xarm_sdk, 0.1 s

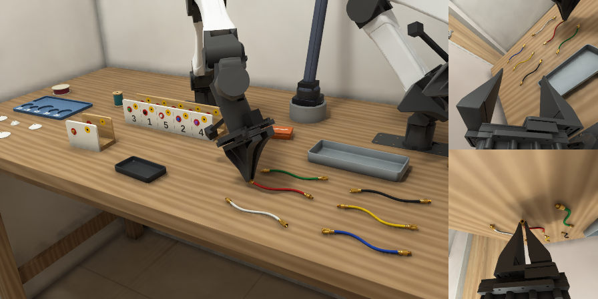R 408 40 25, 16 51 -85, -96 28 -1, 7. L 219 303 164, 86 -24 -44, -49 -60 -64, 75. Camera 1096 440 459, -76 -50 -43, -53 85 -5
right.set_servo_cartesian([407.9, 40.5, 24.6, -179.3, 32.1, -106.1])
right.set_gripper_position(84)
left.set_servo_cartesian([219.0, 303.1, 163.7, -124.8, -39.2, -81.7])
left.set_gripper_position(850)

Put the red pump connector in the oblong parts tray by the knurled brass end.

right.set_servo_cartesian([405.5, 50.5, 56.0, -179.1, 32.7, -105.7])
right.set_gripper_position(0)
left.set_servo_cartesian([219.1, 303.1, 163.9, -124.8, -39.3, -81.7])
